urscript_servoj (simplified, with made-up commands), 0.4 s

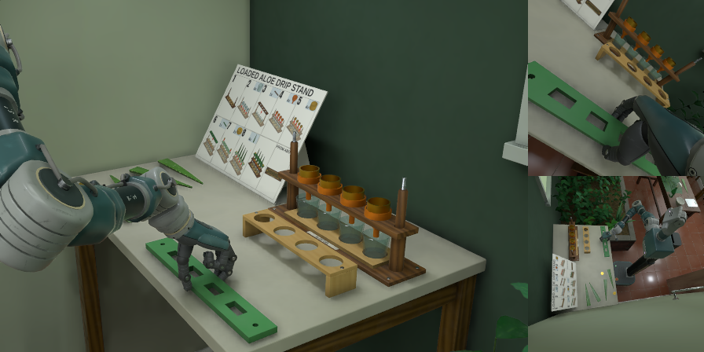R joints 7 68 -46 125 16 -52 59, 396 -223 18, 0 0 -100, 99 12 0, 50, tips 15 13 125, 24 78 125, 6 78 125, -10 41 58, -21 40 53. Torso joints 769. Base. Camera 17 -1155 595, 44 82 -35, 88 -47 1
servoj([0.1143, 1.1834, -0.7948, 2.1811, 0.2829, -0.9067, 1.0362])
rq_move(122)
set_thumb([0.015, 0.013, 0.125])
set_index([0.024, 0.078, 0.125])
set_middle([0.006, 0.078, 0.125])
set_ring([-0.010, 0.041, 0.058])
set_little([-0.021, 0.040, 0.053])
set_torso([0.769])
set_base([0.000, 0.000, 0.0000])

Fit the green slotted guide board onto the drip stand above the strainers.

servoj([0.2326, 1.2003, -0.7568, 2.2361, 0.4478, -1.0093, 0.9627])
rq_move(161)
set_thumb([0.017, 0.040, 0.120])
set_index([0.023, 0.064, 0.123])
set_middle([0.005, 0.064, 0.122])
set_ring([-0.010, 0.042, 0.056])
set_little([-0.021, 0.041, 0.051])
set_base([0.000, 0.000, -0.0001])
